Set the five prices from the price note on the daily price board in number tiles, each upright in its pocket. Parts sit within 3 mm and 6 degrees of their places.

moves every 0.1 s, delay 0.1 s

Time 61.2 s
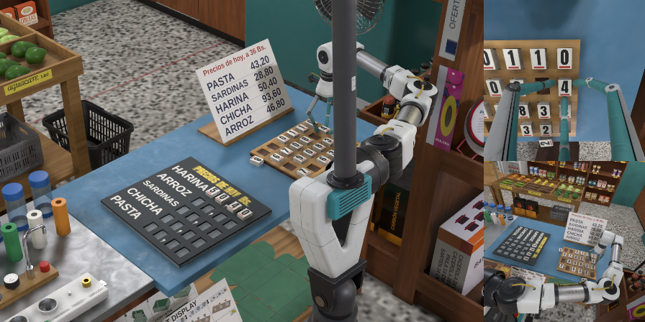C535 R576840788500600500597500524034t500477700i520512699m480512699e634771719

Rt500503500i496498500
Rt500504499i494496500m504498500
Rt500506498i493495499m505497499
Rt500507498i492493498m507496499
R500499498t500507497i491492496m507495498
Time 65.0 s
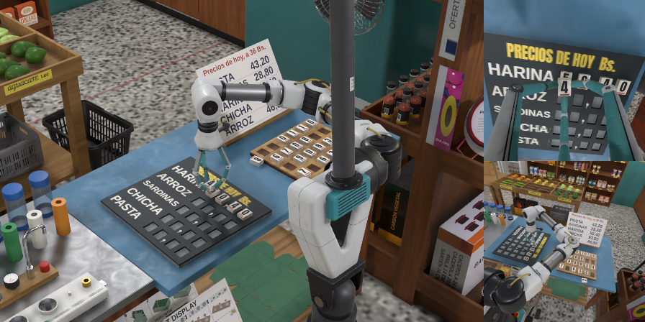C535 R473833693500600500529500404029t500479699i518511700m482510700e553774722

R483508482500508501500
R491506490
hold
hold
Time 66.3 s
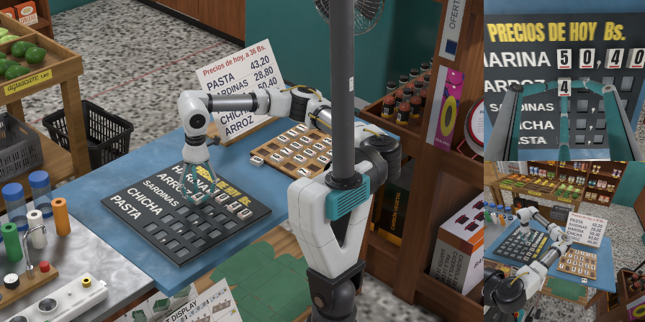C535 R467839688500600500519500402029t500479699i518511700m482510700e549777720

R500505498
R500504499
hold
hold
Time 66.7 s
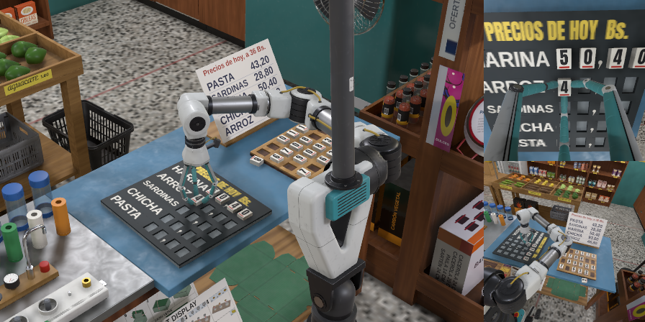C535 R467841688500600500519500402029t500479699i518511700m482510700e549778720

hold
hold
Rt500501500i499499500m501500500
Rt500501500i499500500m501500500
Rt500499500i501500500m499500500
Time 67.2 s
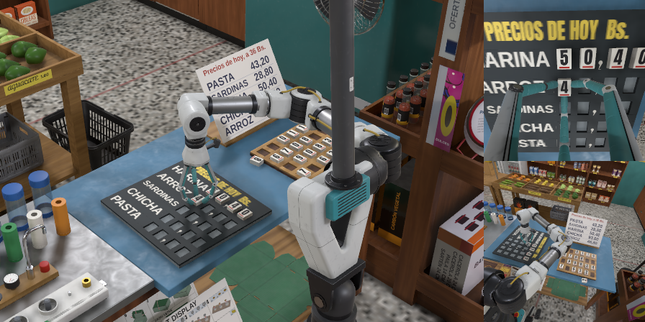C535 R467841688500600500519500402031t500478699i519512700m481511700e549778720

R500499499i501500500m499500500
Rt500498500i502500500m498501500
R500497499t500498500i502501500m498501500
R500491499t500496500i504502500m496502500
R501485499t500498500i504502500m496502500
R504481502500497500500t500498500i502501500
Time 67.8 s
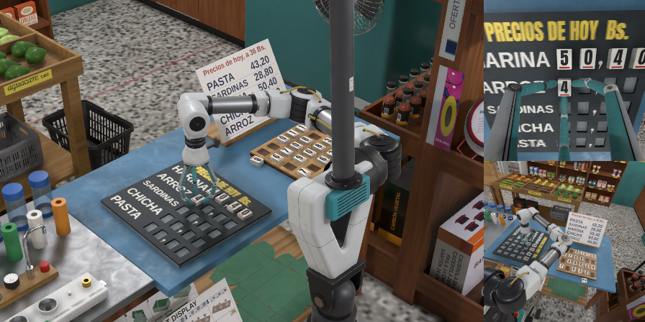C535 R467840688500600500519500402039t500474699i522513700m478512700e549777720

R509481506500493500500m499501500
R519484515500486500500
R529488525500479500500
R542492537500469500500
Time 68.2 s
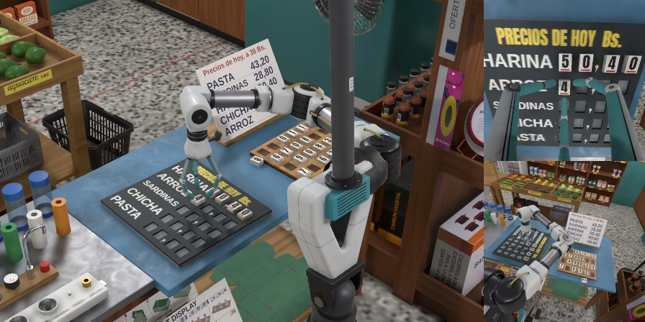C535 R470834691500600500528500404042t500473699i524514700m476514700e554774723

R553496546500461500500
R560498552500456499500
R563499555500454499500
R564499556500453499500
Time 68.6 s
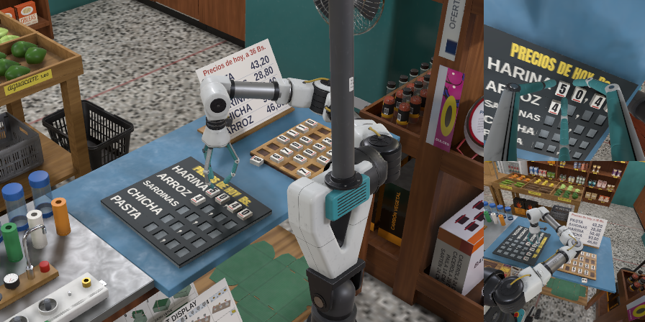C535 R486833705499600500564500423042t500473699i524514700m476514700e574774729

R564499556500453499500e574495506
R564498555500452500500
R564498555500453500500
R561498553501454500500
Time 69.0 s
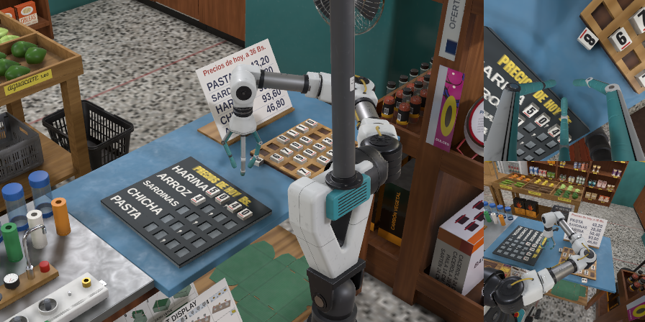C535 R507833723500600500593500464042t500473699i524514700m476514700e597772730

R557499550501457499500
R549501542501463499500
R540503534500470499500
R528505524500479500500
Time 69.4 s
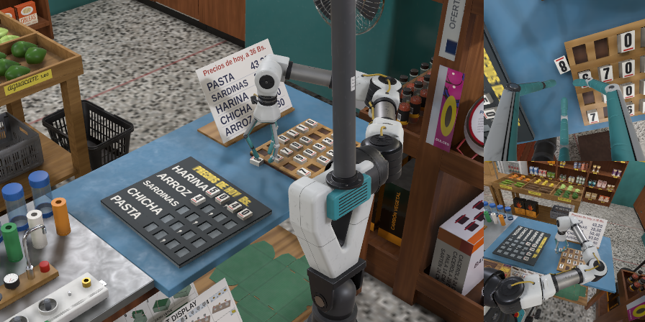C535 R524833738500600500600500508042t500473699i524514700m476514700e613772727

R519506516500486500500
R510505508501492500500
hold
hold
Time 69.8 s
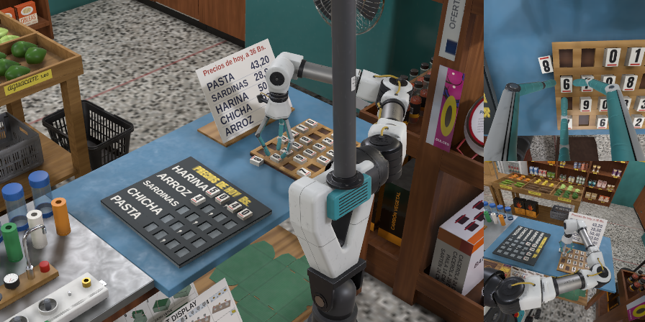C535 R531836744500600500597500524042t500473699i524514700m476514700e617772726

hold
hold
R501500498
R501502497
R501506497500501500500
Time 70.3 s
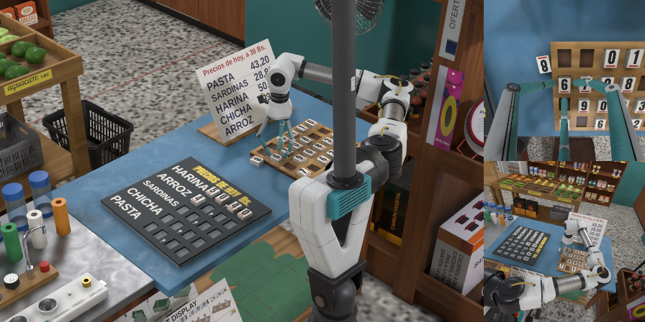C535 R531836744500600500597500525042t500473699i524514700m476514700e618772726

R501509498
R500510498
R500509499
R500506498
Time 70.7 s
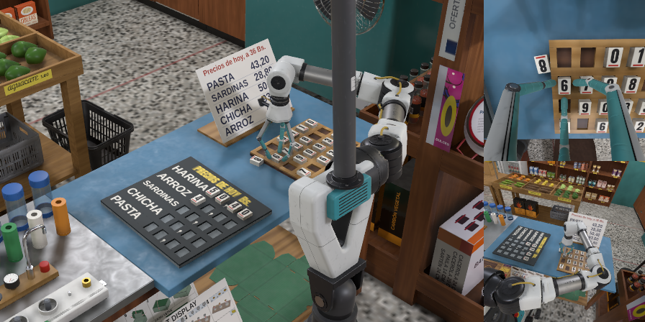C535 R531839744500600500597500524042t500473699i524514700m476514700e618773726

hold
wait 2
R500499499
hold
Rt500507500i494496500m507496500
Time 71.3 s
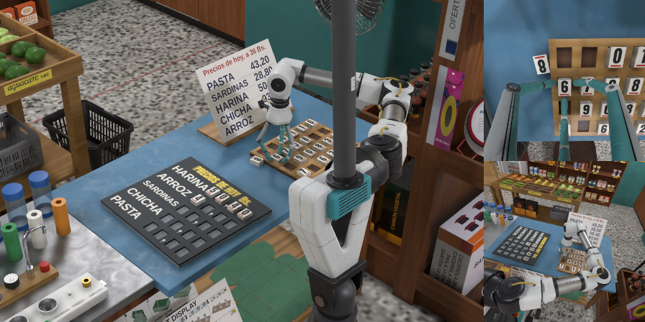C535 R531840744500600500597500524042t500473699i524514700m476514700e618774726

hold
Ri495497500m505497500
Rt500503500i496498499
Rt500505500i494496499m503498499
Rt500506499i492495498m505498498
Rt500507499i491494498m506497498
Rt500507498i489493497m507497498
Rt500508497i488492495m508496497
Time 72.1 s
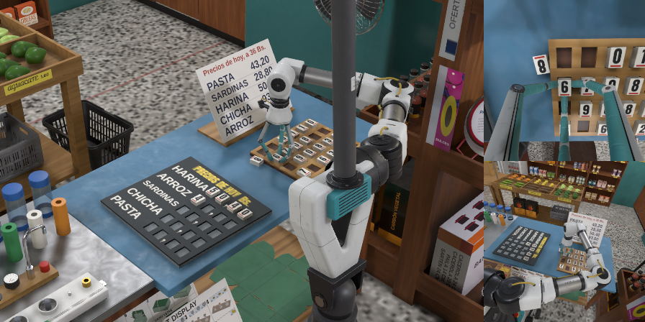C535 R531840744500600500597500524029t500480700i518511700m482510699e618774726

hold
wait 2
R500492498
R499485498
R496480494500503500500
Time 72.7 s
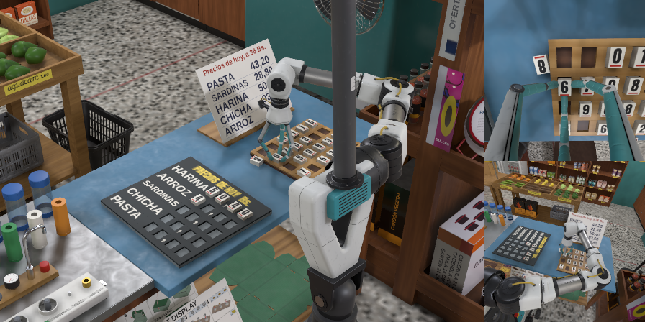C535 R531839744500600500597500524029t500480699i518511699m482510699e618773726

R492479489500506500500
R483482479500513500500e486494504
R474486469500521500500e477495506
R462491456500531500500e468498507
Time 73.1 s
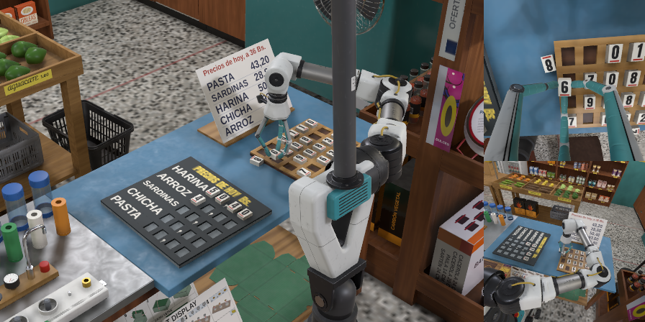C535 R528834740500600500599500516029t500480699i518511699m482510699e616772726

R453495444500538500500e456502508
R447497437500543500500e446503507
R444499433500546500500e440504506
R443499433500547500500
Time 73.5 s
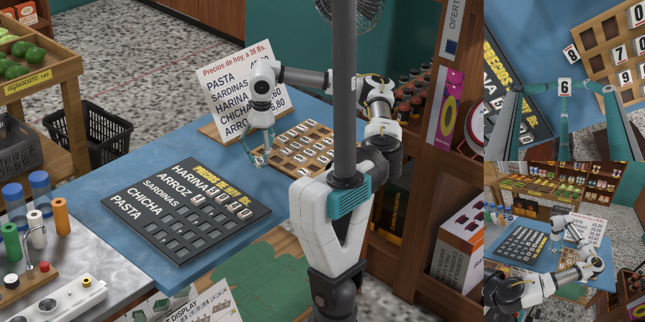C535 R511833722500600500595500470029t500480699i518511699m482510699e599772729

R444499432500547500500
R444499432499547500500
R445498433499547500500
R446499436499545501500
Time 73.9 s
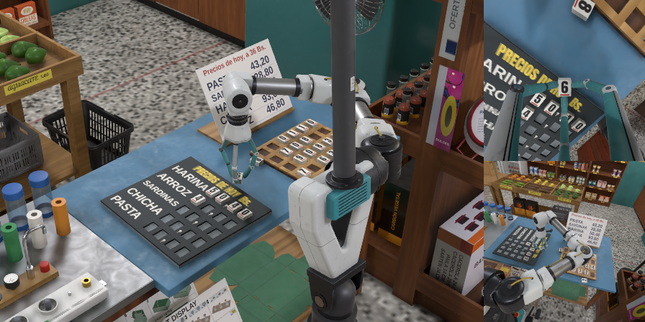C535 R493833701500600500568500427029t500480699i518511699m482510699e576773729

R450499440500542501500
R457501448500537501500
R465504456500530500500
R475507469500522500500
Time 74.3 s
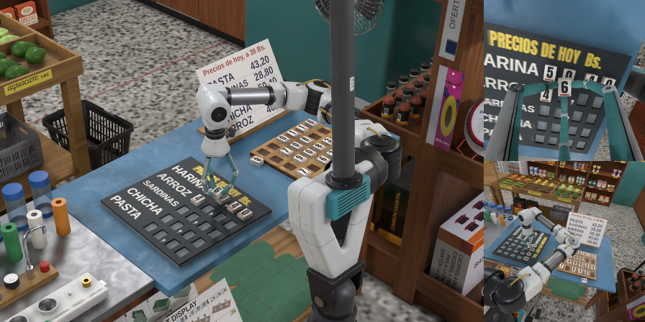C535 R479833684500600500533500405029t500480699i518511699m482510699e557774724

R484508479500514500500
R492506489500508501500
R496503494
hold
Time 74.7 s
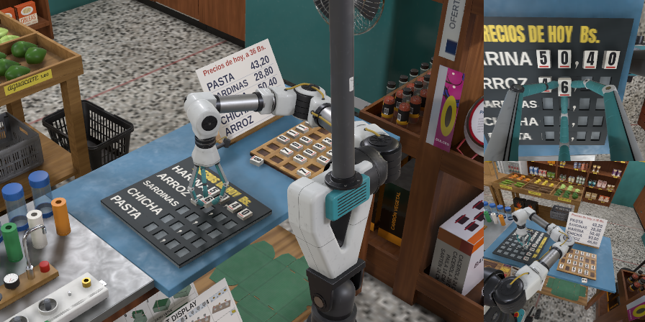C535 R474835679500600500520500402029t500480699i518511699m482510699e551775722

hold
hold
R501503499
R501507499500499500500
R501509499
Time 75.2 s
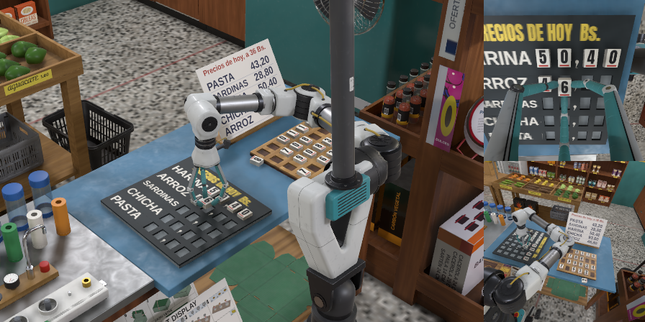C535 R474837679500600500520500402029t500480699i518511699m482510699e552776722

R500508499
R500507498
R500506498
R500505499
